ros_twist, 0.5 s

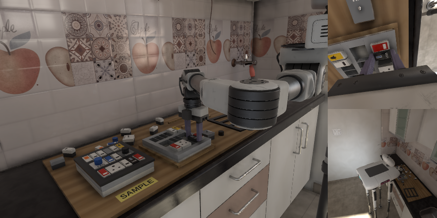R 569 102 888, 0 0 -100, -97 26 0, 44. Base. Camera 223 789 1219, 55 -79 -27, -83 -55 -7

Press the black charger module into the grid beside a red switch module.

twist: {linear: {x: 0.001, y: 0.002, z: 0.012}, angular: {x: -0.01, y: -0.01, z: 0.00}}
gripper: {position: 0.059}
cmd_vel: {linear: {x: 0.000, y: 0.000}, angular: {z: 0.000}}
